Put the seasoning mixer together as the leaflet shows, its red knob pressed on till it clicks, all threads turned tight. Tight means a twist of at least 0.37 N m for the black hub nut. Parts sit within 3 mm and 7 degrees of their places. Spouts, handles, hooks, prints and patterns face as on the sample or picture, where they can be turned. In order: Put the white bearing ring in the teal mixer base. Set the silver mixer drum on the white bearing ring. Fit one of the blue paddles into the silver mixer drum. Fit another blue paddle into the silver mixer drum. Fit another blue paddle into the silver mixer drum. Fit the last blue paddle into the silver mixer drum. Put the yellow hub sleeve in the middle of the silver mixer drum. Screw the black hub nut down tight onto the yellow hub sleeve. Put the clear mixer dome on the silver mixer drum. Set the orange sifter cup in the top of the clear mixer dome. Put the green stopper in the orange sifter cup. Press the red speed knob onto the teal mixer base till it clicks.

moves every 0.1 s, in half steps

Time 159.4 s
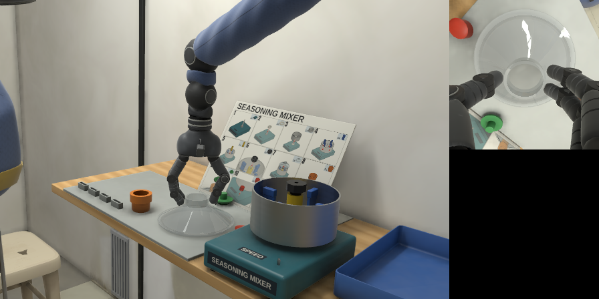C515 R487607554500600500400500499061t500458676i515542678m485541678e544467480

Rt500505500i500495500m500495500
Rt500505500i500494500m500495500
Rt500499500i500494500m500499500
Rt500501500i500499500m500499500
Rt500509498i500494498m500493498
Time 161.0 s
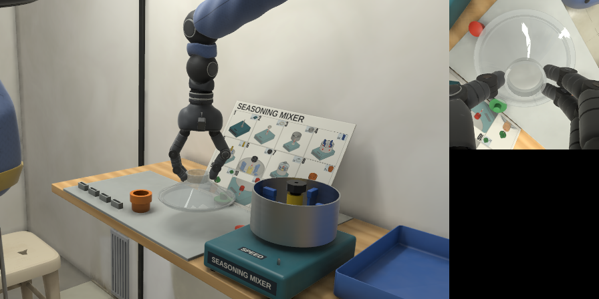C515 R487587554500600501400500499052t500463676i515536678m485537678e545455475

R522376481e514430452
R543388464e525442431
R570408445e537456410
R587430431e544474396
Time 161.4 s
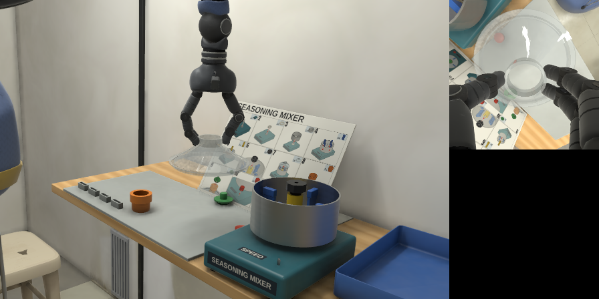C515 R497563547500600501400500499052t500463676i515536678m485537678e551441460

R596452425e545486389
R599466422e540494388
R599472422e536502389
R599478420e534510388
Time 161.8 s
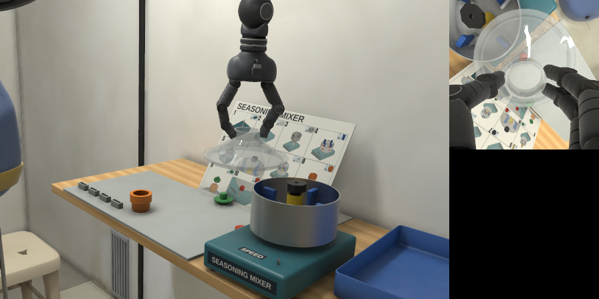C515 R518556530500600501400500499052t500463676i515536678m485537678e560439435

R599484422e529516391
R596496425e524522398
R578518437e518528424
R557536454e515532447
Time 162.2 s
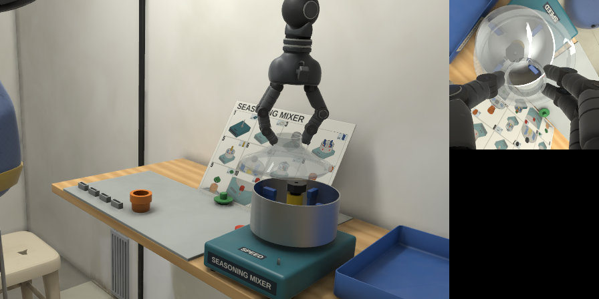C515 R539556514499600501400499499052t500463676i515536678m485537678e565443413

R528542477e510528479
R507532494e505518497
R498516498e502510502
hold
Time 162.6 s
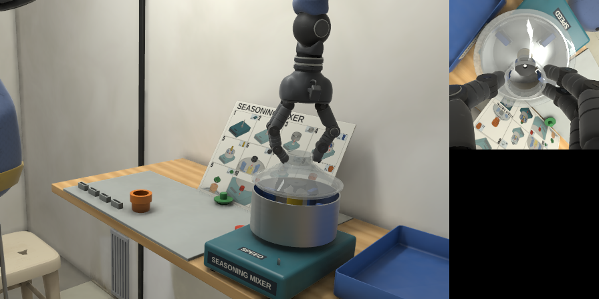C515 R543564511500600500400500499052t500463676i515536678m485537678e566447411

hold
hold
hold
R496500501
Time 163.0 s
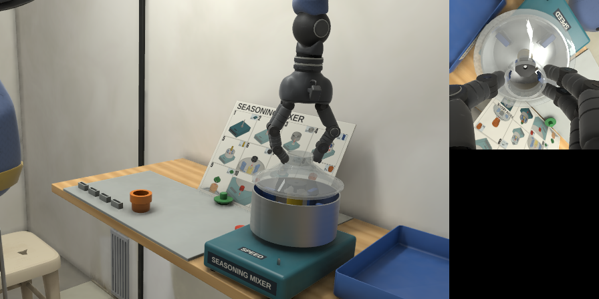C515 R543564511500600500400500499052t500463676i515536678m485537678e566447410

R496504501
R496506499
R496506499
R496506499
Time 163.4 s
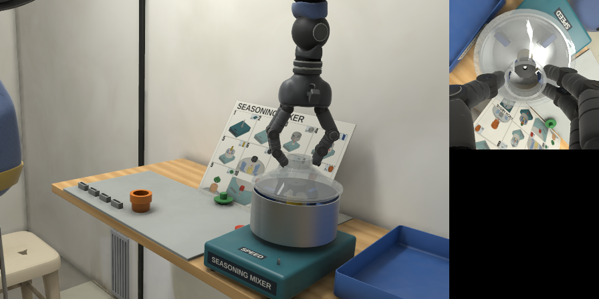C515 R543566511500600500400500499052t500463676i515536678m485537678e566448411

R496504499
R496504499
R498506498
R498506498
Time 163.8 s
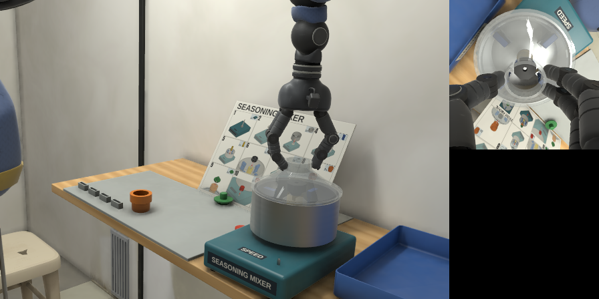C515 R543568511500600500400500499052t500463676i515536678m485537678e567449412

R496506499
hold
R498496498
hold
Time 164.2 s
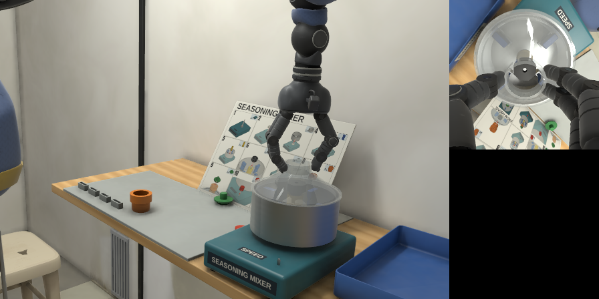C515 R543569511500600500400500499052t500463676i515536678m485537678e567449412

R498496498
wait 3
Rt500515496i500488497m500488497
Rt500505499i500496499m500496499
Rt500499500i500501500m500501500
Rt500498500i500502500m500502500
Rt500497500i500503500m500503500
Rt500496500i500504500m500504500
Rt500488500i500513500m500512500
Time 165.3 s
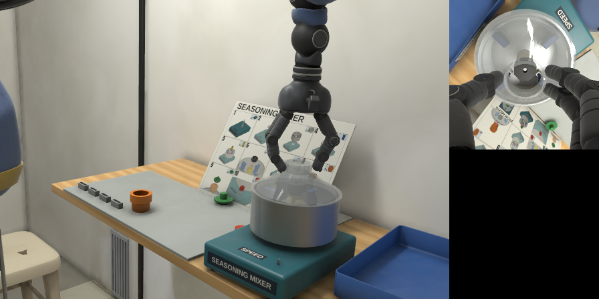C515 R543569511500600500400500499061t500458676i515540678m485541678e567449412

Rt500487500i500514500m500513500
Rm500510500
hold
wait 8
R496494501
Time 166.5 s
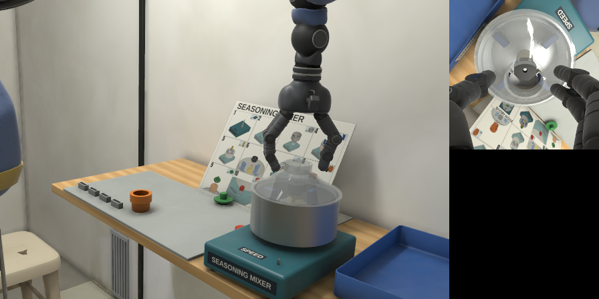C515 R543569511500600500400500499084t500446676i515553678m485553678e567449412

R496484501
R496470501
R485452505
R471442515
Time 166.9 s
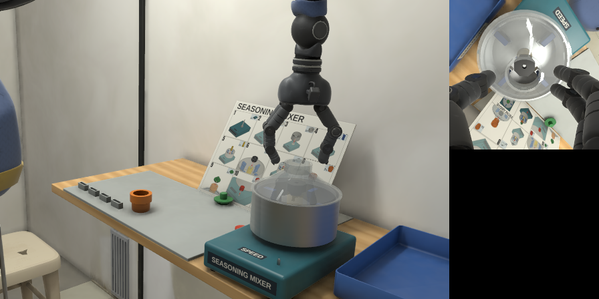C515 R542563512500600500400500499084t500446676i515553678m485553678e566447411

R448458532500498500500e490476539
R423484548e486480567
R405512560e483492590
R398530564500498500500e481504599
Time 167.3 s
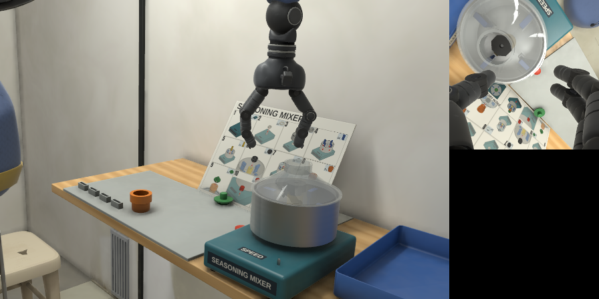C515 R527559522500600500400500498085t500446676i515553678m485553678e563442425

R400538564e478510601
R401540559e474516600
R399540560502498502500e470520601
R399540562e465524600
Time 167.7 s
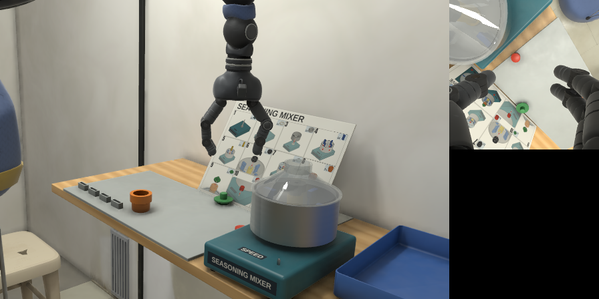C515 R506569536500600500400500497085t500446676i515553678m485553678e557444449

R399540562500498502500e460526603
R397542562500498500500e454530605
R400540564502498500500e452530597
R397542562e446534596
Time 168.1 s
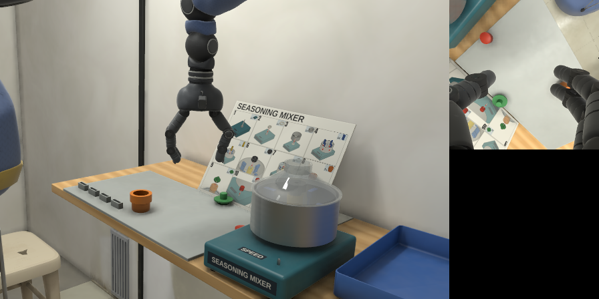C515 R484578550500600500400500495085t500446676i515553678m485553678e545449473

R399540562502498502500e441536593
R401540561e436536590
R401542561502498500500
R401546559502498500500
